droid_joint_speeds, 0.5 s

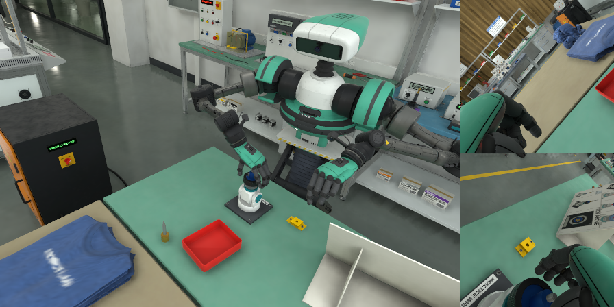R joints 75 44 -67 108 100 -72 -40, 417 -38 137, 0 0 -100, -15 99 0, 78, tips 15 0 124, 21 93 125, 4 93 125, -12 94 122, -27 94 107. L joints 42 77 -30 136 47 -56 37, 489 209 227, 41 -1 -91, -85 37 -38, 19, tips 15 -23 124, 15 -71 125, 6 -43 74, -10 -40 66, -22 -40 59. Torso joints 252. Base. Camera 1130 367 763, -68 -48 -55, -60 80 5

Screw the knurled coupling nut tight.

[-0.01, 0.01, 0.01, 0.01, 0.01, 0.01, 0.00, 0.27, 0.000, 0.008, 0.000, 0.000, -0.010, 0.000, 0.000, -0.010, -0.001, 0.000, -0.009, 0.000, 0.001, -0.014, 0.005, 0.00, 0.01, 0.00, 0.01, 0.00, 0.00, 0.00, 0.80, 0.000, 0.000, 0.000, 0.000, 0.000, 0.000, 0.000, 0.000, 0.000, 0.000, 0.000, 0.000, 0.000, 0.000, 0.000, 0.000, 0.000, 0.000, 0.000]
